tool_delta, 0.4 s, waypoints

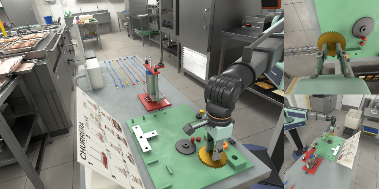R 190 464 406, -1 100 0, -26 0 97, 25. Base. Camera 568, -5 49 87, 100 9 0

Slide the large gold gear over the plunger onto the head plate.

R500500498500500500475 B511482500
